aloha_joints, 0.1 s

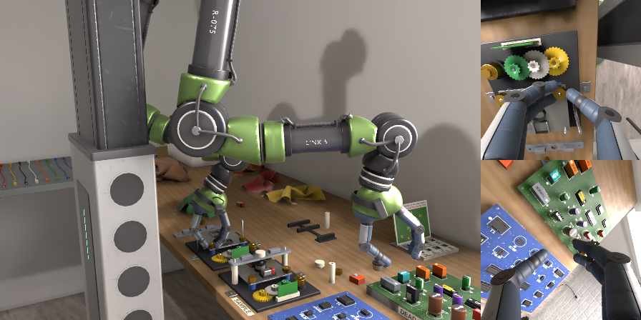R joints 31 -19 112 2 -109 2, 329 -364 948, 35 -20 -91, 76 -51 41, 37, tips 0 -28 145, 12 27 146, -12 26 146. L joints -42 -25 96 19 -106 29, 151 110 841, 0 0 -100, -97 22 0, 12, tips 0 16 145, 12 -13 146, -12 -14 146. Torso joints 826. Base. Camera -331 -968 1330, 46 86 -22, 88 -47 -2
[-0.737, -0.434, 1.672, 0.333, -1.853, 0.504, 0.10, 0.000, 0.016, 0.145, 0.012, -0.013, 0.146, -0.012, -0.014, 0.146, 0.539, -0.325, 1.950, 0.036, -1.900, 0.040, 0.29, 0.000, -0.028, 0.145, 0.012, 0.027, 0.146, -0.012, 0.026, 0.146, 0.826, 0.000, 0.000, 0.000]

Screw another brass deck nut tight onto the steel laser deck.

[-0.639, -0.465, 1.690, 0.454, -1.759, 0.699, 0.18, 0.000, 0.021, 0.145, 0.012, -0.021, 0.146, -0.012, -0.021, 0.146, 0.539, -0.326, 1.950, 0.036, -1.900, 0.040, 0.29, 0.000, -0.028, 0.145, 0.012, 0.027, 0.147, -0.012, 0.027, 0.146, 0.826, 0.000, 0.000, 0.000]
